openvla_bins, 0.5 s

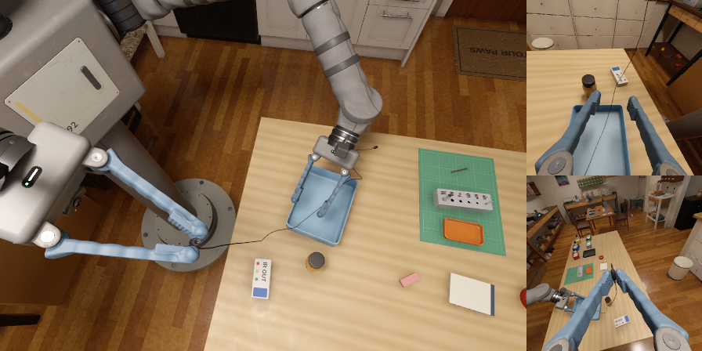R -73 66 292, 87 42 24, -31 87 -38, 6. L 113 69 717, -41 88 25, -84 -47 26, 54. Camera 1637, -5 -42 -91

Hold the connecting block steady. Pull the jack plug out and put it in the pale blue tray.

128 128 128 128 128 128 0 128 128 128 128 128 128 112
